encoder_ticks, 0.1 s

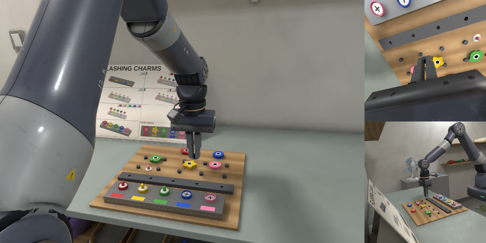R joints 8 45 78 0 57 -8, 561 -68 81, 1 -1 -100, 0 100 -1, 7. Torso joints 498. Base. Camera -50 -216 417, 90 26 -36, 26 -96 -5
2135,2561,2932,2045,2692,1961,7,498,0,0,2048

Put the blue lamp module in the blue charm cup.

2150,2491,3064,2044,2635,1947,7,498,0,0,2048
